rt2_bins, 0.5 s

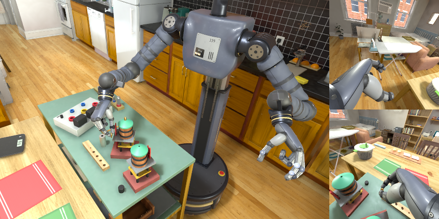R 623 -130 936, -2 50 -87, 100 3 0, 0, tips 15 37 124, 16 58 125, 7 45 63, -10 43 56, -22 42 51. L 499 461 1056, 71 -15 -68, -21 -98 0, 69, tips 15 -5 125, 23 -89 125, 6 -89 126, -10 -40 66, -21 -39 60. Base. Camera 1061 444 1547, -67 -47 -57, -60 80 6

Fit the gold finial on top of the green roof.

0 120 213 173 127 128 132 254 128 128 128 128 128 128 128 128 128 128 128 128 128 128 128 128 128 128 128 128 128 70 128 128 128 128 128 128 128 128 128 128 128 128 128 128 128 128 128 128
